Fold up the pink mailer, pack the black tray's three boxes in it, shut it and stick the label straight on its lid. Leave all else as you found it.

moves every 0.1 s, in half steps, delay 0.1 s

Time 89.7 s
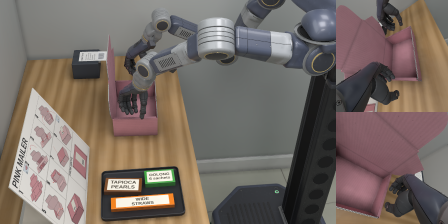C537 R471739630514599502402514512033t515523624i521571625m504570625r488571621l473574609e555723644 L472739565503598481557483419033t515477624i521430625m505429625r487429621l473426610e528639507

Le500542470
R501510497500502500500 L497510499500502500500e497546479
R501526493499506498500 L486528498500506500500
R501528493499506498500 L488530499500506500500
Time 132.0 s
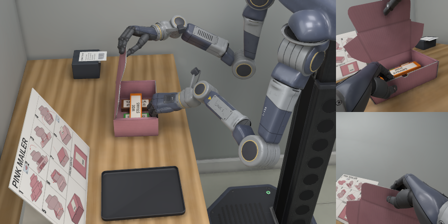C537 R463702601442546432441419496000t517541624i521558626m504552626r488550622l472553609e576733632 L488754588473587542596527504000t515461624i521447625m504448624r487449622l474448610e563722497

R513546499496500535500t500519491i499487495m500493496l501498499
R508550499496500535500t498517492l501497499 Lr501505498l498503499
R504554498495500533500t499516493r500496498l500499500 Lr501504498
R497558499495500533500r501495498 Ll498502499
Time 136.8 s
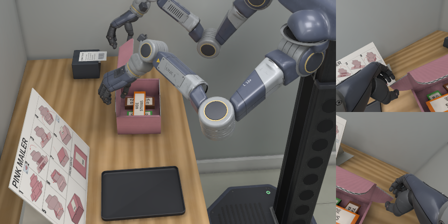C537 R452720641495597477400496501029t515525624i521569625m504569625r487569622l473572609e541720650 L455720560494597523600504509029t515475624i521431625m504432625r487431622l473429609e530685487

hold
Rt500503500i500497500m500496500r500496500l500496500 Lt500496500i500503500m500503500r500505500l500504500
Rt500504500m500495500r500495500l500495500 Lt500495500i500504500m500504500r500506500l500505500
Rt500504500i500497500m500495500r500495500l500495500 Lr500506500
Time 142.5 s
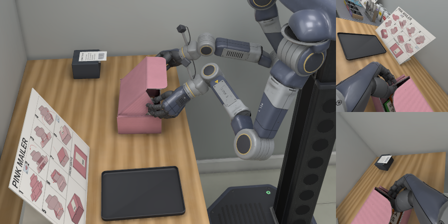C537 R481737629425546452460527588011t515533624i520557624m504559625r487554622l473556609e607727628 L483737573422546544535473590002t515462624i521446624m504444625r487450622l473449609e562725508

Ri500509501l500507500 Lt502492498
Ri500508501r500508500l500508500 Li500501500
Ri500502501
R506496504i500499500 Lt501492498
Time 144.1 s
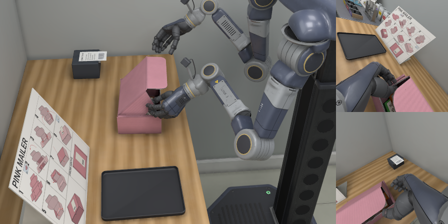C537 R492714632470572437422520560070t515504625i521589625m504589625r487590622l473592608e578732628 L483737574423546544535473590003t515463625i521446625m504444625r487450622l473449609e562725508

R482468469516468486500
R483474466514468487500
R483480466515468489500
R483486466513470490500e437480521
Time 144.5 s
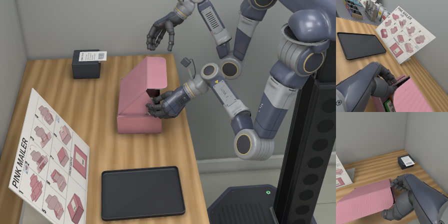C537 R489709625493581441412522541070t515504624i521589625m504589625r487590622l473592608e555729628 L483737574423546544535473590003t515463625i521446625m504444625r487450622l473449609e562725508

R484492468511474491500e459484551
R487496475511478491500e473486567
R489498476509478491500e476482565
R486500469511474491500e469476559
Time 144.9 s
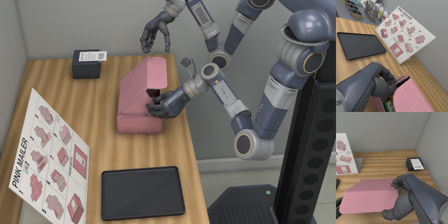C537 R487709620507585448408525529070t515504624i521589625m504589625r487590622l473592608e548725641 L483737574423546544535473590003t515463625i521446625m504444625r487450622l473449609e562725508

R482502460513470490500e460470548
R481504456513470490500e454468534
R482506453513470490500e452466521
R480508450512468488500e452460519
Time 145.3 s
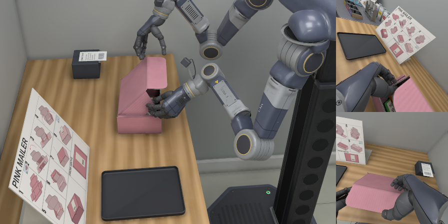C537 R483710611526588461406532510070t515504624i521589625m504589625r487590622l473592608e538718649 L483737574423546544535473590003t515463625i521446625m504444625r487450622l473449609e562725508

R479510448512468488500e452454519
R479516448515470489500e451452517
R480518450514472492500e455452511
R489512470507482495500e474470505
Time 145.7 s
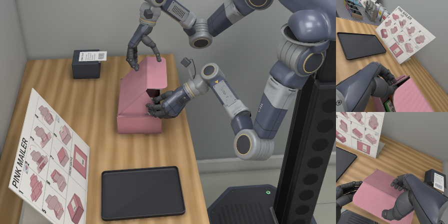C537 R478714600541589479409540491070t515504624i521589625m504589625r487590622l473592608e527707653 L483737574423546544535473590003t515463625i521446625m503444625r487450622l473449609e562725508

R498502490
Lt500492498m501504499
hold
R504504498t500499500i500502500m500501500r500501500l500501500 Lt500490496i499502499m501504498
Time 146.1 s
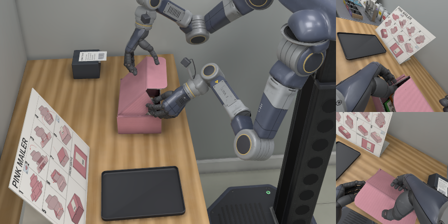C537 R478714599542588480409541489071t515504624i521589625m504589625r487590622l473592608e526706653 L483737574423546544535473590003t515462625i521445625m504444626r487450622l473449609e562725508

R511522486e507502510 Lt501483494i499506498m500506497
R517538475501500502500t500501500i500499500m500499500r500499500l500499500e515510513 Lt502477490i499510496m500508496
R517534479499500513500t501506500i500496500m500498500
R513522490499500527500t500503500i500497500m500497500r500498500l499499500
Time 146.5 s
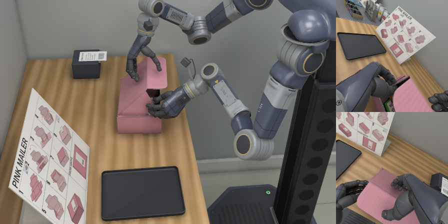C537 R480721595536591480407534489067t515506624i521588625m504588625r487590622l474588609e530709655 L483737574423546544535473590000t515460624i521446625m504443625r487450622l473449609e562725508

R510514498497500532500t500504500i500498500r500497500 Lm501509496
R506510499497498532500t500510500i500494500m500496500r500496500l499500500 Lt502484494i500506498m501507497
R506512499497498532500t501517499i500491500m500495500l499501499 Lt501495498i500502499m500503499
R504512500496500530500t501521498i499490499m500494499 L505496498t500501500i500499500m499499500r500499500l500499500
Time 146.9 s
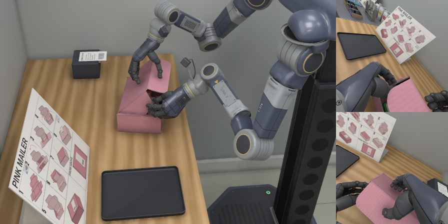C537 R481723595513596477401511487060t516507624i521580625m504583625r487586622l473584610e541717656 L483738574423546544536474590001t514461624i521446625m504443626r487450622l473449609e562725508

R502514499497500519500t499503500i500503500m500501500l499502499 L524482485t500503500i500498500m499498500r500497500l500498500e547516501
R499516498500500509500m500502500 L542468471499502498500t501500500i499500500m500499500r500499500l500499500e582526503
R499514498t498503500 L537470464493512499500t502499499i500499500m500498500r500499500l500498500e556508473
L523488468487524499500t501505500i500494500m500494500r500492499l500493500
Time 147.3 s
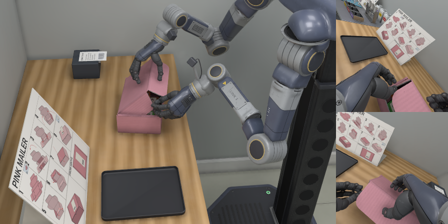C537 R481724595508597477401505487061t516508624i521585625m504584625r487586622l473583611e546721656 L490733568426547548542477588005t515462624i521445625m504441626r487448622l473446609e573728505

L513498470482530499500t500511500i500489500m500491500r500487500l499489500
Rt499502500 L509500472481530497500m500493500l499487500
Rt499503500 L508498474481530497500t500506500i500494500r500492500l500491500
L507498477482530499500l500494500
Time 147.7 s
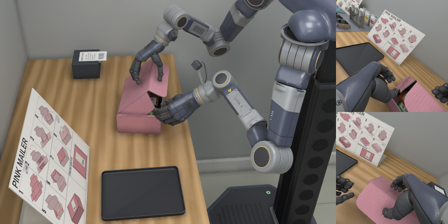C537 R481725595507597477401505487062t515508624i521585625m504584625r487586622l473583611e547721656 L492733563439555557562488578024t514473624i521434625m504433626r487434621l472432609e570719487

L504498479482532499500
L502496479482532499500t500504500i500496500m500497499r500496500l500495500e484438435
L500496480482530499500t500512500i500488500m500489499r500488500l501490500e482436440
Rt499503500 L496498482482530499500t500519500i500481500m500481500r500482500l500481500e483436446
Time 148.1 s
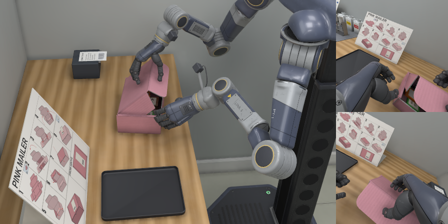C537 R481725595507597477401505487061t515508624i521585625m504584625r487586622l473583611e547721656 L493733558454564562579497562040t515481624i521425625m504426625r487425621l473423609e567706473

L493498484483532501500t500520500i500481500m500480500r501484501l500481499e480432454
Rt499504500 L489496485483532501500r500487500
L486496484482530499500r500493500
L483498486482530499500m500499500
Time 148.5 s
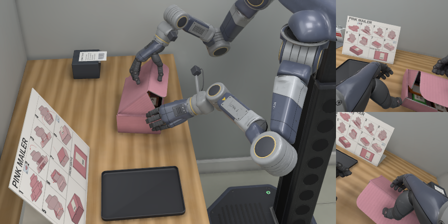C537 R481725595508597477401505487061t515509624i521585625m504584625r487586622l473583611e547721656 L491733555469572562591504541073t514497624i521410625m504409625r487409622l473407608e563691464

L477498488482532499500
L475496489482532499500
L474496492483530501500e453408499
L473496492483530501500
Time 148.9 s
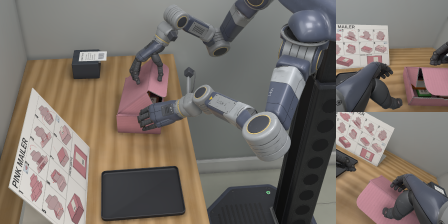C537 R481725595508597477401505487061t515509624i521585625m504584625r487586622l473583611e547721656 L486733552482579558598508520073t514498624i521410625m504409625r487409622l473407608e553671461

L471498493482530499500
L470498496482530499500
L469498499482532499500
L468496501481532502500
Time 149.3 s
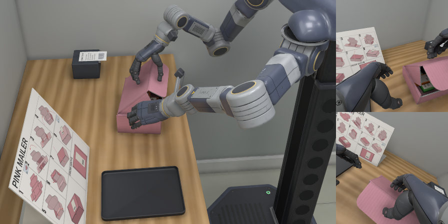C537 R481725595508597477401505487061t515509624i521585625m504584625r487586622l473583611e547721656 L478733551497588548599508491073t514498624i521410625m504409625r487409622l473407608e542650467

L467496506481530502500
L469500509482530499500
L466502513482530499500
L462504519483530501500
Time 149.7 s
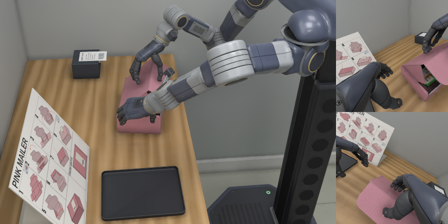C537 R481725595508597477401505487061t515509624i521585625m504584625r487586622l473583611e547721656 L471734553507594535594505467073t514498624i521410625m504409625r487409622l473407608e531634484

Rt499504500 L464506522485528500500
L465508524485524500500e466496567
L464510527485524500500e471518548
L459516531485528500500e469532549
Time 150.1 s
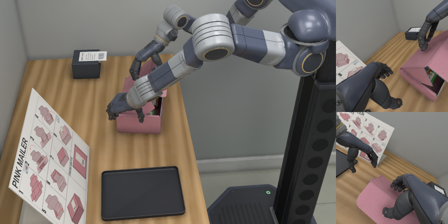C537 R481725595507597477401505487060t515509624i521585625m504584625r487586622l473583611e547721656 L462736558514597521585500447073t514498624i521410625m504409625r487409622l473407608e523632499

L453520536483530501500e468542556
L449520542481530502500e468556556
L458514534485524500500
L480506515
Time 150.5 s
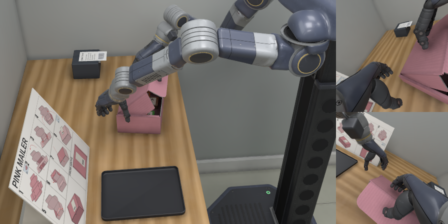C537 R481725595508597477401505487060t515509624i521585625m504584625r487586622l473583611e547721656 L453740565517598507574492433073t514498624i521410625m504409625r487409622l473407608e517642511

L497500503499502503500
hold
hold
L502498499500500500500
